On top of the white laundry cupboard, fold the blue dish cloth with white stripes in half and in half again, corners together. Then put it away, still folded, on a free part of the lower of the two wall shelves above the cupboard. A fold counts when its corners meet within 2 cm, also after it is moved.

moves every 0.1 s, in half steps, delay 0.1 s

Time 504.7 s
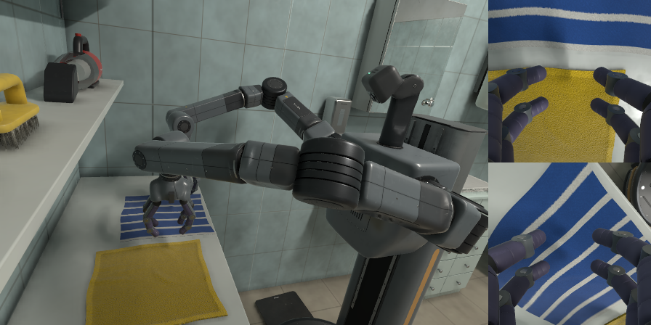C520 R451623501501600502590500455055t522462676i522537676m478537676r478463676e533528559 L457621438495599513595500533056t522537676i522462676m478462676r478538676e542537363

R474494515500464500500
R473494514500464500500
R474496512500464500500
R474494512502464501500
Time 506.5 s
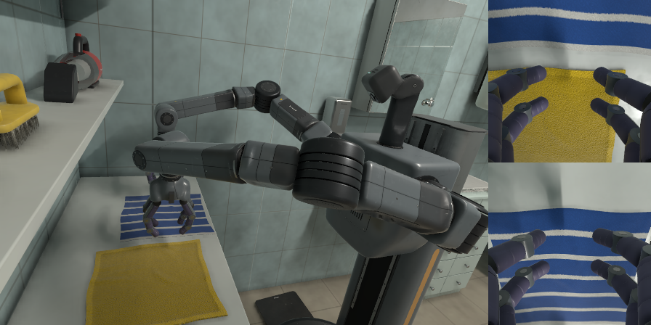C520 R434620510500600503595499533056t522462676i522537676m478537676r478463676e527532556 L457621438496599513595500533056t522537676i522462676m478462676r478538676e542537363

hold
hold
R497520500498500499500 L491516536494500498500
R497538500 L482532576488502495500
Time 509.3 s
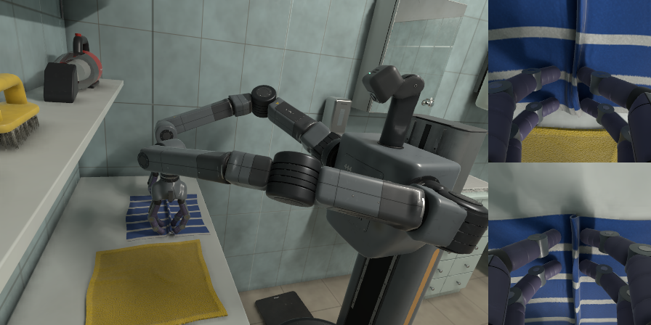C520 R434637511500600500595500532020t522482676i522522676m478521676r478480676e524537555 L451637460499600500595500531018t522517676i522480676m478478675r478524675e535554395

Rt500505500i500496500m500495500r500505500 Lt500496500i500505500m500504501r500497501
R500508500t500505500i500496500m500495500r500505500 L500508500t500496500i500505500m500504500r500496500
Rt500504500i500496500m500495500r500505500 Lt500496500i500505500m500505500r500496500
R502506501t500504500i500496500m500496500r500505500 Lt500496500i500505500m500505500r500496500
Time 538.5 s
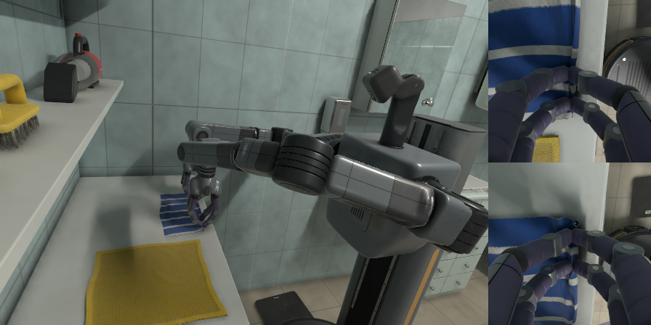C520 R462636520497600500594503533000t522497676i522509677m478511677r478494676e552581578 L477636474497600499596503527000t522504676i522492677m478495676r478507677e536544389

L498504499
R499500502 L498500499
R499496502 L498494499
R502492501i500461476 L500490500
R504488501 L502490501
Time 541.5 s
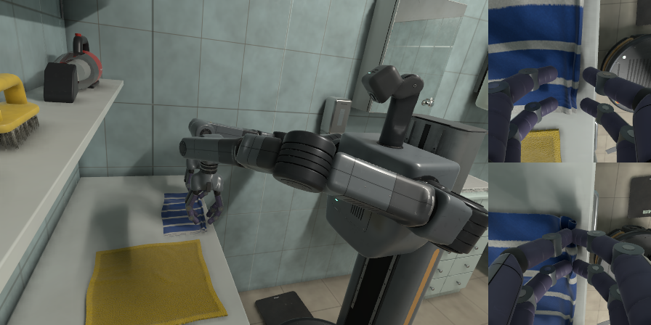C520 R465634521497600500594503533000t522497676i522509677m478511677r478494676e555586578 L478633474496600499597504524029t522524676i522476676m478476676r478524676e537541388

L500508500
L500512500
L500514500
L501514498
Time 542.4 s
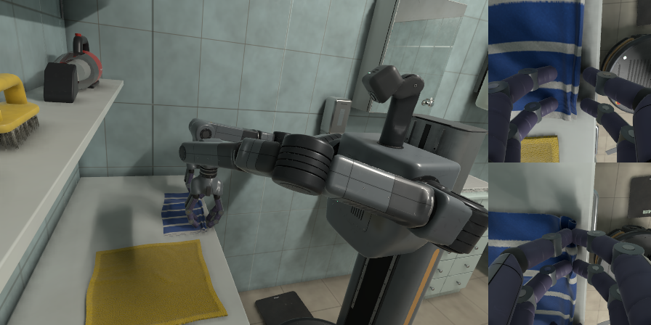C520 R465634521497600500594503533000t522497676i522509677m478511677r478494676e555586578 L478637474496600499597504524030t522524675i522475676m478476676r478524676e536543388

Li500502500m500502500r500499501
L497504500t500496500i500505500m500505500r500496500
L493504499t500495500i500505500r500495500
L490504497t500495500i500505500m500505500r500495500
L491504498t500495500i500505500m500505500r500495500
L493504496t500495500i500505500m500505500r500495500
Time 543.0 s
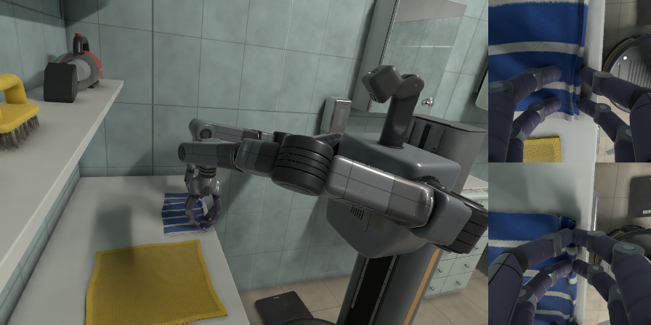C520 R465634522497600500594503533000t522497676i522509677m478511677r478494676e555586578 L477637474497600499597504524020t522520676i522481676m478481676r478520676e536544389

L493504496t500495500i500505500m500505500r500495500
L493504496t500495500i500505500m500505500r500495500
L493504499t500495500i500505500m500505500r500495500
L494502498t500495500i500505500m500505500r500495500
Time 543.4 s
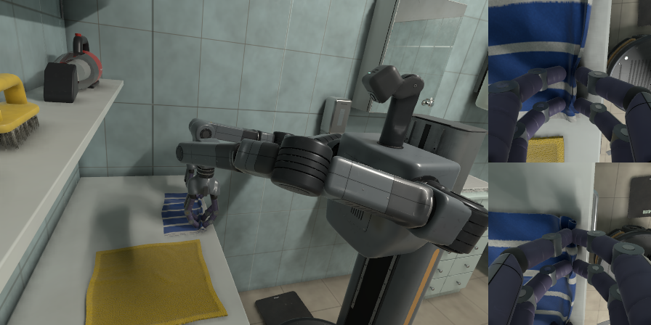C520 R465634521497600500594503533000t522497676i522509677m478511677r478494676e555586578 L476637473496600499597504524008t522514676i522487676m478487676r478515676e536544389

L496504499t500495500i500505500m500505500r500495500
L497504497t500495500i500505500m500506500r500494500
L498504499t500494499i500506499m500507499r500496499
Lt500499499i500507499m500503499r500498499
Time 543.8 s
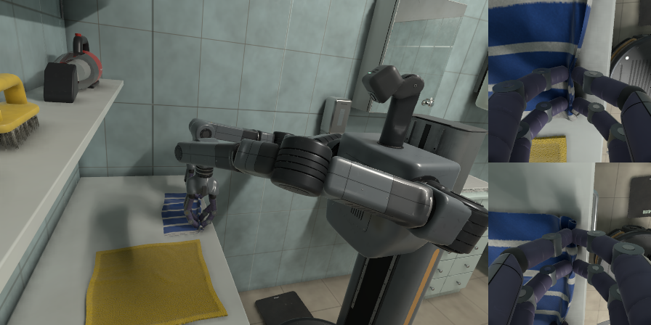C520 R465634521497600500594503533000t522497676i522509677m478511677r478494676e555586578 L475636473496600499597504524001t522510677i522490677m478489677r478513677e536545389

Lt500491496i500512494m500513494r500486494
Lt500481491i500525487m500526487r500473487
Lt500473485i500536478m500535478r500463479
Lt500472485i500537477m500537477r500463478
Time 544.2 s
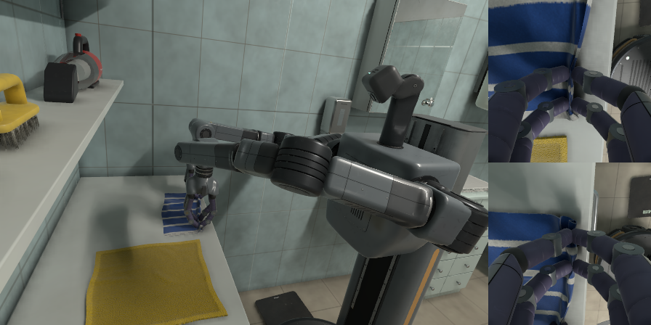C520 R465634521497600500594503533000t522497676i522509677m478511677r478494676e555586578 L475636473496600499597504524000t522510677i522491677m478491677r478511676e536545389

hold
Lt500473485
hold
L500502500
L500496500
L501492498
R500498500 L503488500
R503496500 L506488502
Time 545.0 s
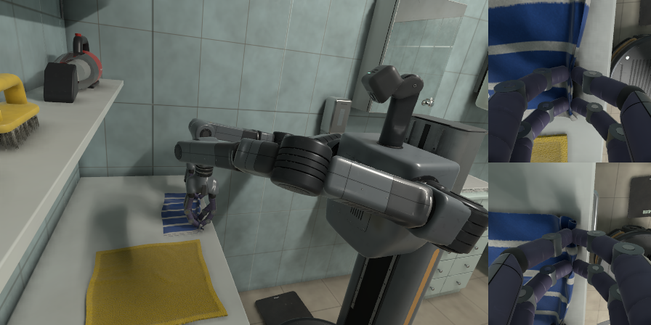C520 R465634522497600499594503533000t522497676i522509677m478511677r478494676e555586578 L475635473496600499597504524000t522509676i522491677m478492676r478510676e536544389

R504498501 L509492502
R504500501 L509498502
R504500501 L507500501
L506500499
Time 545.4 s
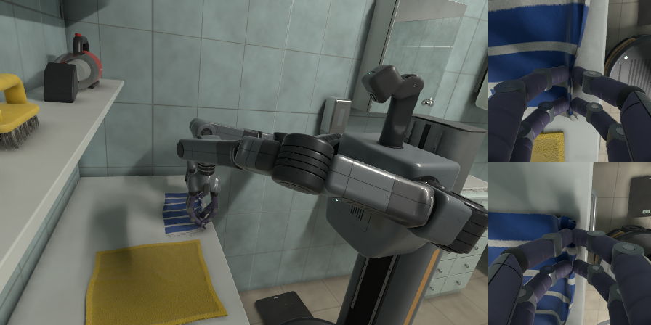C520 R466634522497600499594503533000t522497676i522509677m478511677r478494676e556587578 L476634474496600499597504524000t522509676i522491677m478492676r478510676e536543389

hold
hold
L503504500
L503510500
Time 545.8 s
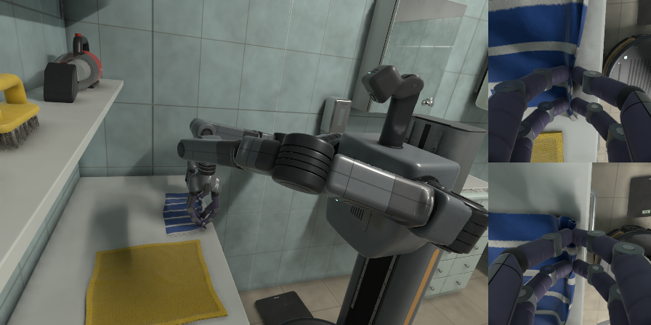C520 R466634522497600499594503533000t522497676i522509677m478511677r478494676e556587578 L477634474496600499597504524000t522509676i522491677m478492676r478510676e536543388

L503510500
L502506501
hold
hold
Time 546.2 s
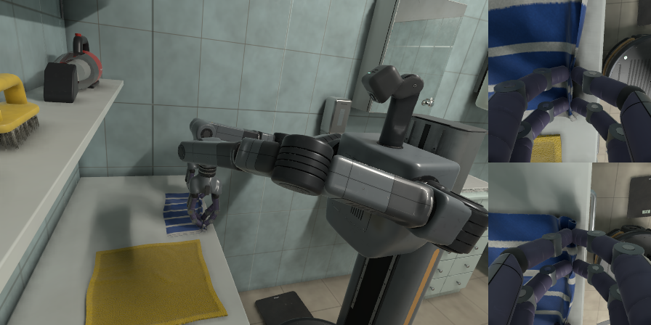C520 R466634522497600499594503533000t522497676i522509677m478511677r478494676e556587578 L477636474496600499597504524000t522509676i522491677m478492676r478510676e536544388

hold
L503500500t500476487i500534480m500533480r500466481
Lt500486493i500520489m500519490r500480490
L503500500t500499498i500503497m500502498r500496498
L503498500t500503500i500497500m500496500r500502500
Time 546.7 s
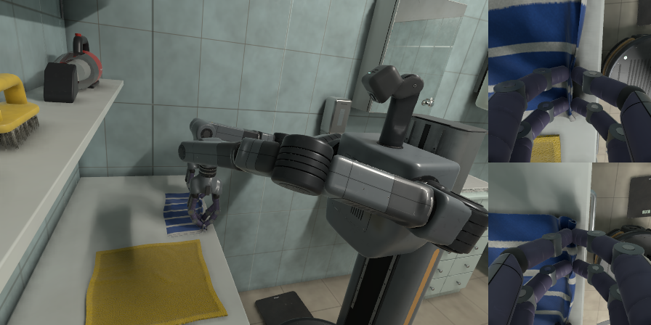C520 R466634522497600500594503533000t522497676i522509677m478511677r478494676e556587578 L478636474496600499597504524000t522509676i522490676m478491676r478510676e536543388

Lt500504500i500497500m500496500r500503500
Li500497500m500496500
Lt500501500m500498500
hold
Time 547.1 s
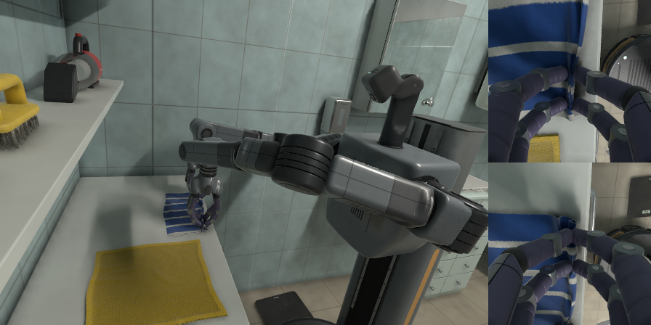C520 R466634522497600500594503533000t522497676i522509677m478511677r478494676e556587578 L478636474496600499597504524006t522513676i522488676m478487676r478513676e536543388

Lt500495500i500504500m500505500r500496500
Li500505500r500495500
Lt500494500i500505500m500505500r500495500
Lt500494500i500505500m500506500r500494500
Lt500493499i500506499m500507499r500494499
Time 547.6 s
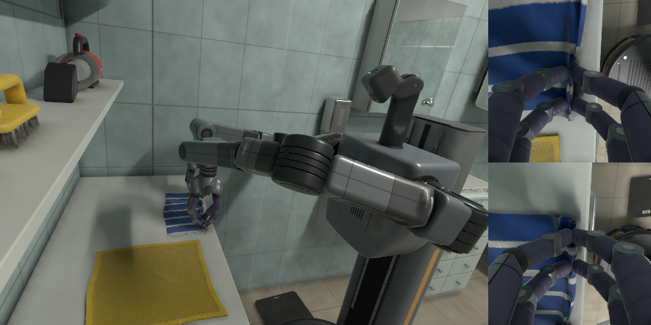C520 R466634522497600500594503533000t522497676i522509677m478511677r478494676e556587578 L478636474496600499597504524001t522510677i522489677m478490677r478510677e536543388

Lt500497499i500503499m500508499r500492499
Lt500491496i500511495m500511495r500489495
L498500499t500482491i500524488m500524487r500476487
Lt500473485i500536479m500536478r500464478
Lt500471483i500540476m500539475r500460475
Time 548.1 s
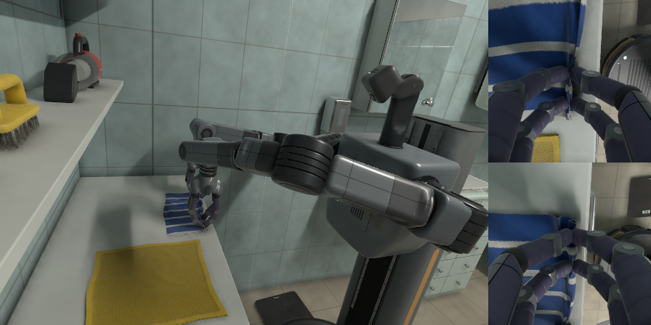C520 R466634522497600500594503533000t522497676i522509677m478511677r478494676e556587578 L478636474496600499597504524000t522508677i522489677m478491678r478510678e536543388

hold
Lr500461476
L500496500
L500494500
R503498500 L503492500
L503492500
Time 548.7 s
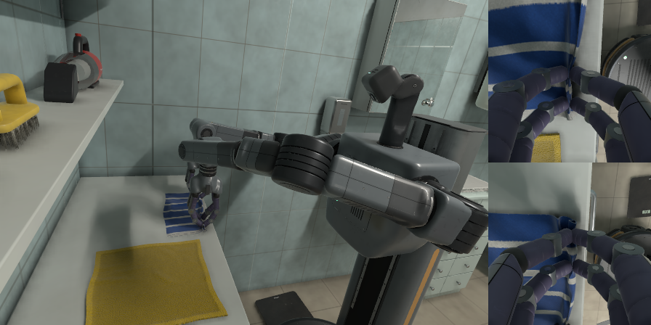C520 R466634522497600500594503533000t522497676i522509677m478511677r478494676e556587578 L478635474496600499597504524000t522508677i522489677m478491677r478510677e536543388

R504498501 L504494501
R504496501 L507498501
R504498501 L509498502
R504500501 L509498502
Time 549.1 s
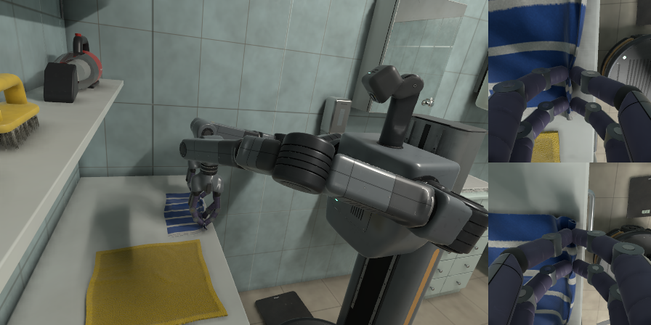C520 R467633522497600499594503533000t522497676i522509677m478511677r478494676e556588578 L479634474496600499597504524000t522508677i522489677m478491677r478510677e537542388

L506500499
hold
hold
hold
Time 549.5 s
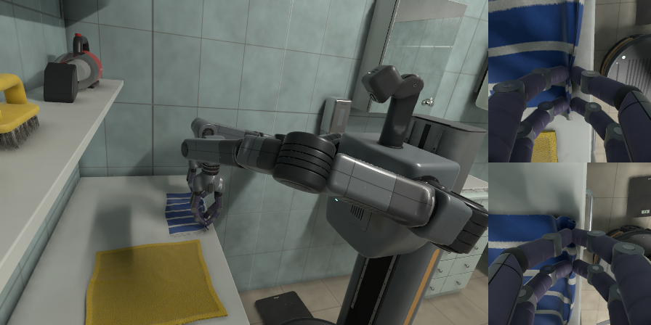C520 R468633522497600499594503533000t522497676i522509677m478511677r478494676e557589578 L480634474496600499597504524000t522508677i522489677m478491677r478510677e537542388

L502504501t500474485i500536479m500536478r500464478
L503508500t500486492i500522489m500521488r500479488
L503506500t500500498i500505497m500503497r500497497
Lt500505499i500498499m500496499r500503499
Lt500505499i500497499m500496499r500504499
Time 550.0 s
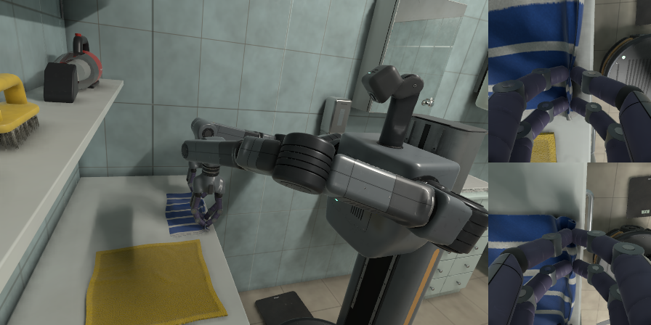C520 R467633522497600499594503533000t522497676i522509677m478511677r478494676e557589578 L480635474496600499597504524000t522509677i522490676m478491677r478510676e537542388

Li500496500m500496500
Lt500501500i500498500m500498500r500502500
hold
Lt500496500i500504500m500504500r500497500
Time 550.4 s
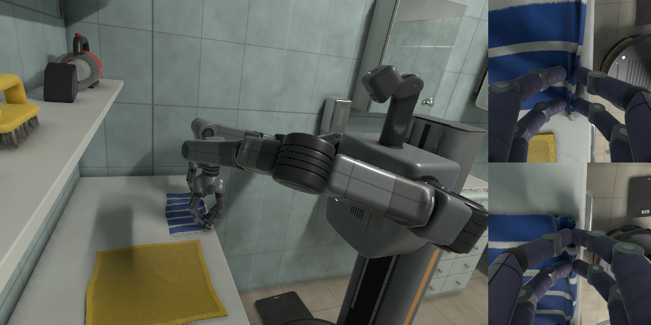C520 R467633522497600500594503533000t522497676i522509677m478511677r478494676e557589578 L480635474496600499597504524008t522514676i522487676m478487676r478513676e537542388

Lt500495500m500505500r500496500
Lt500495500i500504500m500505500r500495500
Lt500495500i500505500m500505500r500495500
Lt500495500i500505500m500506500r500495500
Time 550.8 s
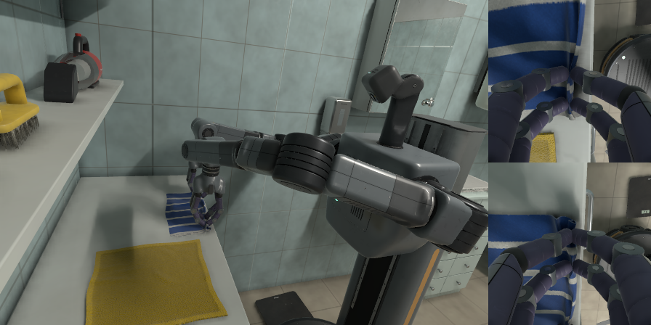C520 R467633522497600500594503533000t522497676i522509677m478511677r478494676e557589578 L480635474496600499597504524001t522509676i522490676m478490676r478511676e537542388

Lt500494499i500506499m500507499r500494499
Lt500498499i500503499m500508499r500492499
Lt500494498i500508497m500508497r500492497
Lt500486493i500520491m500520490r500481490
Lt500477488i500531483m500532481r500469482
Lt500472484i500539476m500540475r500461476
Lm500539475
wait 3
L503498500
hold
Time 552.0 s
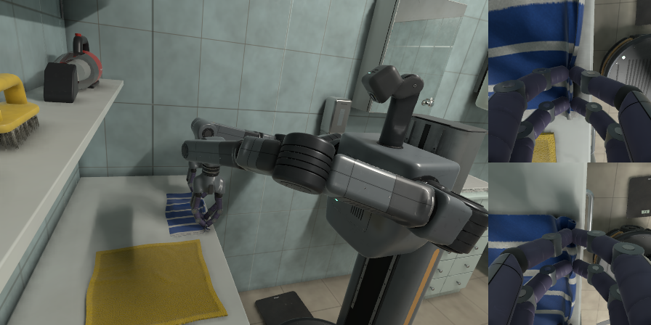C520 R467633522497600500594503533000t522497676i522509677m478511677r478494676e557589578 L480635474496600499597504524000t522508677i522490677m478492678r478510677e537542388

L504496501e503490503
L509494502
L512496502
L509498502
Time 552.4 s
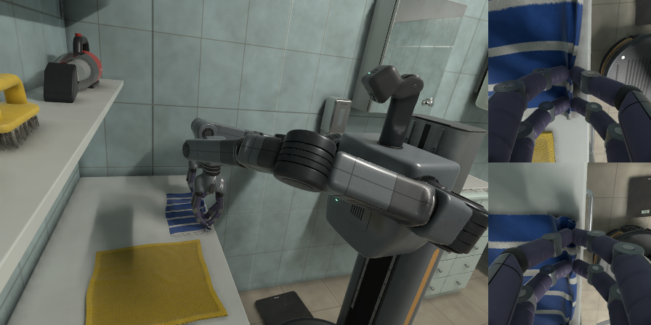C520 R467633522497600500594503533000t522497676i522509677m478511677r478494676e557589578 L481634475496600499597504524000t522508677i522490677m478492678r478510677e537541388

L504500501
hold
hold
R506498502t500524486i500462477m500463478r500534479 L506500499i500538477m500538476
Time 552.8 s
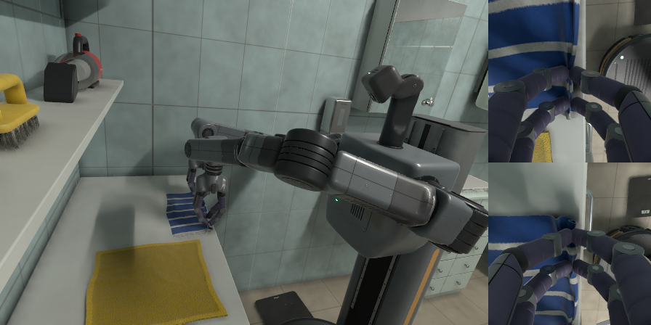C520 R467633522497600500594503533000t522497676i522509677m478511677r478494676e557589578 L482634475496600499597504524000t522508677i522490677m478492678r478510677e537540388

R510498503t500513492i500475485m500475486r500522487 L510498500t500484490i500526485m500525484r500474485
R512498502t500489498i500502496m500501496r500495497 L512498502t500507497i500499495m500498495r500500495
R509498502t500480500i500521499m500519499r500476500 L510498503t500520499i500480499m500479498r500520499
R507494504t500475501i500524500m500523500r500473501 L509494502t500525500i500476500m500475500r500524500
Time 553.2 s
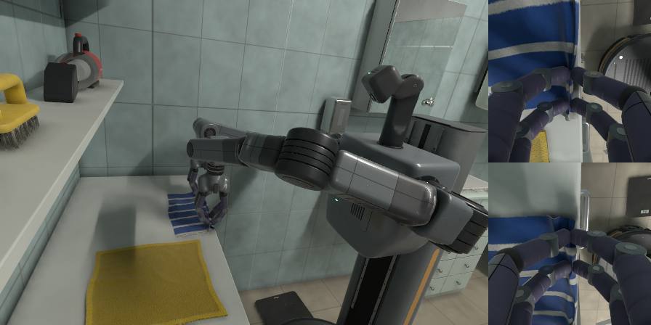C520 R469633523497600499594503533000t522491674i522509674m478512674r478492673e558591578 L484634475496600499597504524001t522511674i522490674m478490675r478510674e537540387

R507488501t500481502i500520502r500478502 L507486501i500479502m500478501r500522501
R507464501m500508501r500491501e499474507 L507464501t500507501i500492501m500491501r500509501
R506444499500502500500t500497500r500498500e492458509 L510442498r500502500
R504440495500510500500 L521430487t500499500r500499500
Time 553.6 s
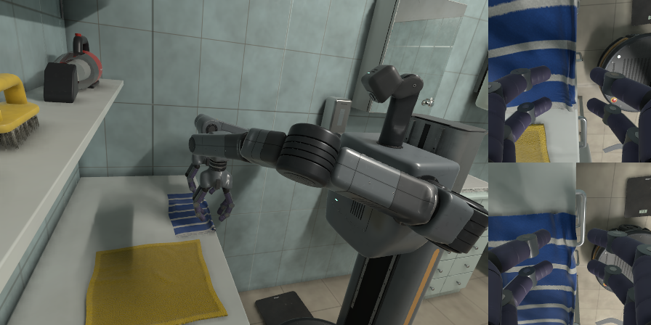C520 R470627523497600499594503533044t522468676i522532676m478533676r478467676e559590579 L486628476496600499597504524047t522533676i522467676m478467676r478534676e538537386

R502448491501518498500m500499500r500501500 L533432473m500501500
R499464486501526498500 L546440460
R497480482501532498500 L556448448
R497486479501534498500 L562452444e532458433
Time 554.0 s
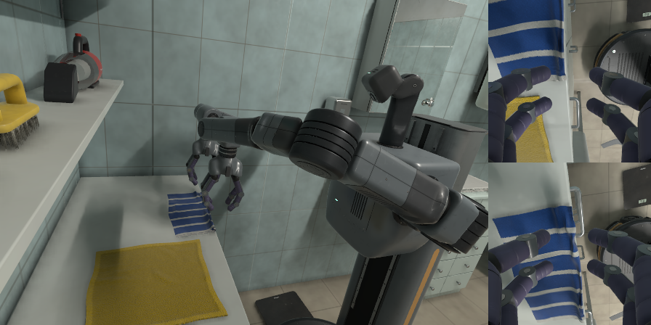C520 R471618521498600500598502518045t522468676i522532676m478533676r478468676e556583579 L494614469496600499597505524045t522532676i522468676m478467676r478533676e542529378

R498486480503534497500 L562452444e535460436
R497486479501536498500 L562452444e537468437
R495488481501536498500 L562454444e539472437
R495488481501534498500 L562454444e543474439
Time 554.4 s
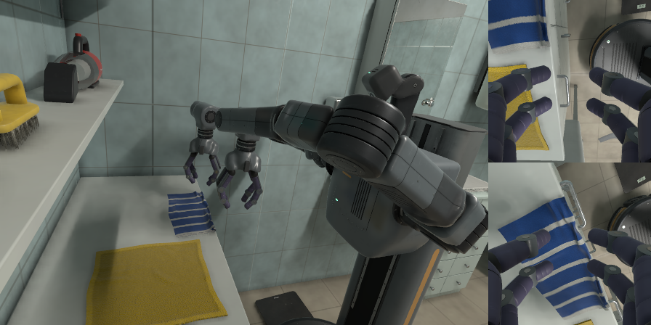C520 R470615517500600503600501490045t522468676i522532676m478532676r478468676e552573579 L508604457495600499597505524045t522532676i522468676m478467676r478533676e550520363

R495486481501534498500 L562452444e545478439
R498488480501536498500 L562452444e547482440
R497488479501536498500 L562452444e548486441
R495486481501534498500 L562454444e553488442
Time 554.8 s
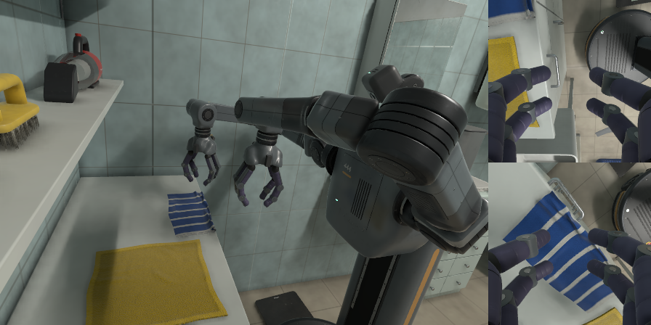C520 R469612513502600504593500464045t522468676i522532676m478532676r478468676e548561578 L522593445495600499597505524045t522532676i522468676m478467676r478533676e561515348

R495486481501534498500 L560454446e554492444
R495488481501534498500 L562452444e556496445
R495488481501534498500 L562452444e557500446
R497488482500536500500 L562452444e561502449
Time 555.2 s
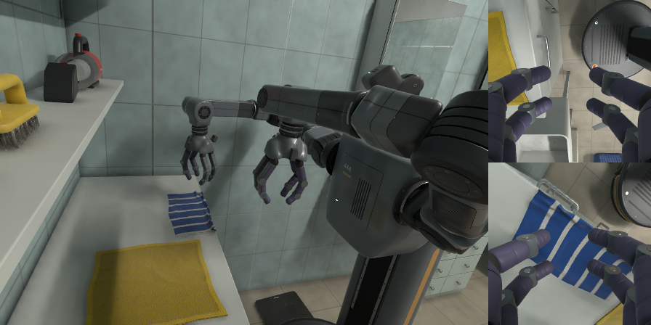C520 R468610508505600505580499441045t522468676i522532676m478532676r478468676e545551575 L535583433495600499597505524045t522532676i522468676m478467676r478533676e573513335

R495486481500536500500 L562454444e562506450
R495486481501534498500 L560452446e562510453
R498488480501534498500 L560452446e563514456
R497488479501534498500 L562452444e564518457
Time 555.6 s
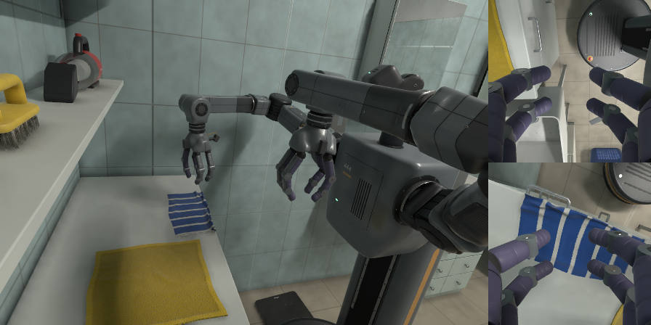C520 R467607505506600504564499423045t522468676i522532676m478532676r478468676e542544572 L547574422495600499597505524045t522532676i522468676m478467676r478533676e588514324

R495486481501534498500 L562452444e564520460
R497486482501536498500 L562452444e563522464
R496488483501532498500 L558456449e558524470
R498492490501520498500 L534472468
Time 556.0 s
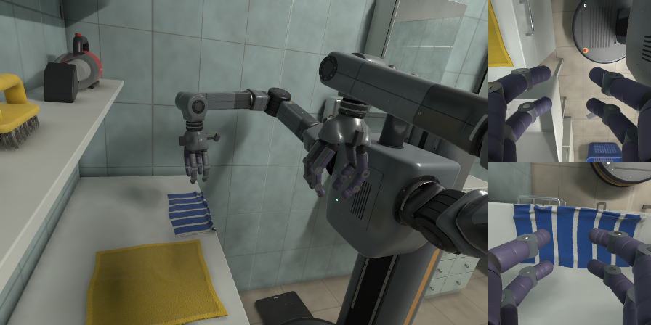C520 R467604500509600503538500407045t522468676i522532676m478532676r478468676e540538569 L562562409495600499597505524045t522532676i522468676m478468676r478533676e603519314

R500498497
hold
L497500503
hold
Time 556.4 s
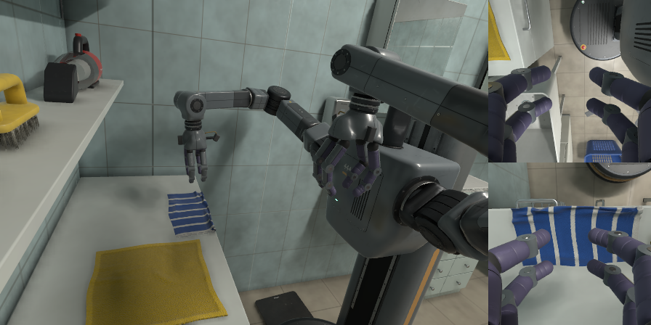C520 R466604499510599503532500405045t522468676i522532676m478532676r478468676e539536568 L565560406496600499597504524045t522532676i522468676m478468676r478533676e607521312

hold
L503500497
R501498498
hold
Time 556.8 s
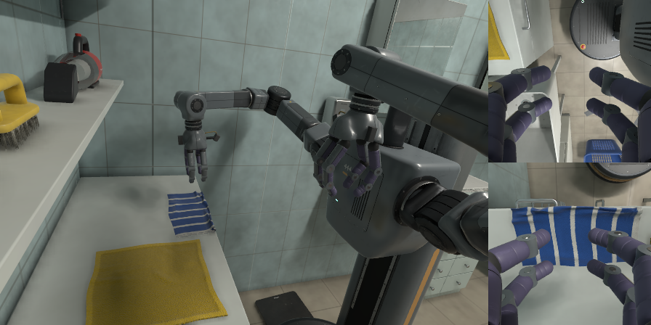C520 R467603499510599503532500405045t522468676i522532676m478532676r478468676e539536568 L565560406496600499597504524045t522532676i522468676m478468676r478533676e607521312

hold
hold
R495538491499500504500
R490578481498498509500
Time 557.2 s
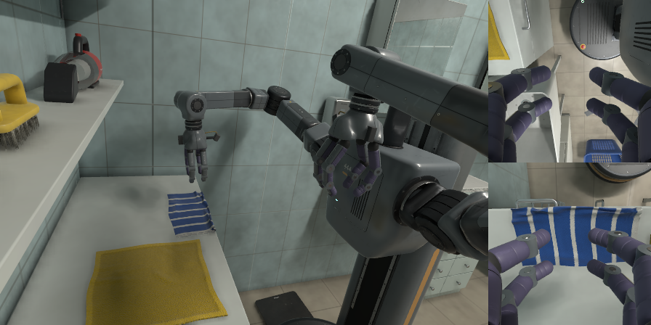C520 R467603499510599503532500405045t522468676i522532676m478532676r478468676e539536568 L565560406496600499597504524045t522532676i522468676m478468676r478533676e607521312

R487594479497498510500
R487588479494500511500
R491580482495500509500
R494568485496498507500
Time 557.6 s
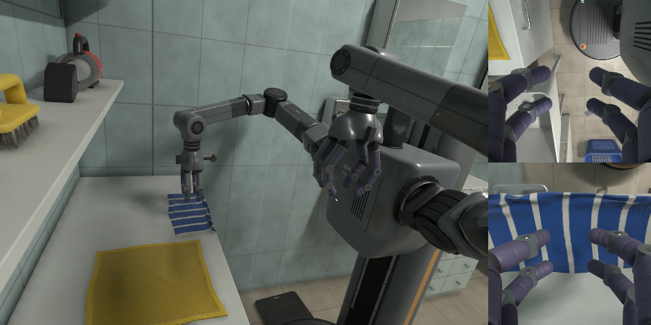C520 R464624494503600501533500406045t522468676i522532676m478532676r478468676e537538567 L565560406496600499597504524045t522532676i522468676m478468676r478533676e607521312

R496550492
R498538496
R498532499
R500528500
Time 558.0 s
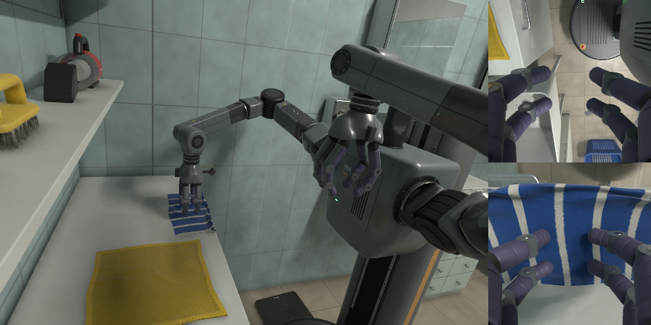C520 R463634492500600500534500406045t522468676i522532676m478532676r478468676e534539565 L565560406496600499597504524045t522532676i522468676m478468676r478533676e607521312

R500516500
hold
hold
hold
Rt500505500i500495500m500495500r500504500
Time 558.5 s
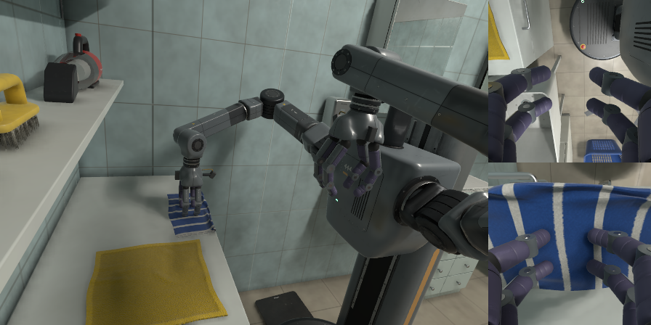C520 R463636492500600499534499406044t522468676i522532676m478532676r478468676e533540565 L566560406496600499597504524045t522532676i522468676m478468676r478533676e607521312

R502506501
R502504501t500505500m500495500r500504500
Rt500505500i500496500m500495500r500504500
Rt500505500i500496500m500495500r500504500
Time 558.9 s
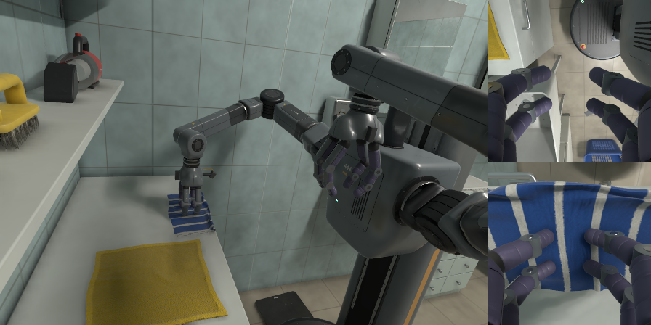C520 R463636492500600499534500406035t522473676i522527676m478527676r478471675e534540565 L565560406496600499597504524045t522532676i522468676m478468676r478533676e607521312

Rt500505500i500496500m500495500r500504500
Rt500505500i500496500m500495500r500504500
Rt500505500i500496500m500495500r500504500
Rt500505500i500496500m500495500r500504500
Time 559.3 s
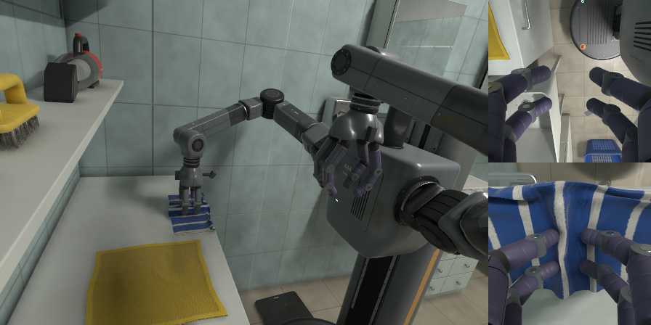C520 R463636492500600499534500406026t522478676i522524676m478522676r478476675e533540565 L566560406496600499597504524045t522532676i522468676m478468676r478533676e607521312

Rt500505500i500496500m500495500r500504500
Rt500505500i500496500m500495500r500504500
Rt500505500i500496500m500495500r500504500
Rt500505500i500496500m500495500r500504500
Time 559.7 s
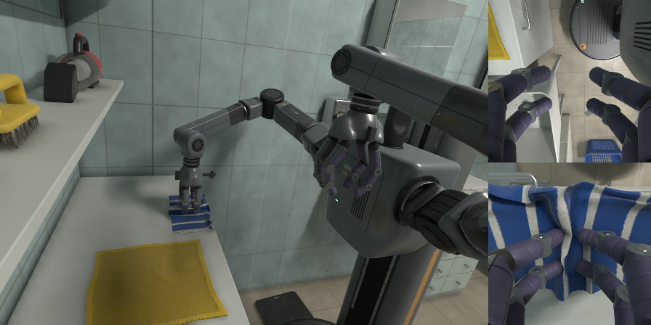C520 R463636492500600499534500406015t522484676i522519676m478517676r478480675e533540565 L566560406496600499597504524045t522532676i522468676m478468676r478533676e607521312

Rt500505500i500496500m500495500r500504500
R500506503t500505500i500496500m500495500r500504500
Rt500505500i500496500m500495500r500504500
R499504502t500505500i500496500m500495500r500504500
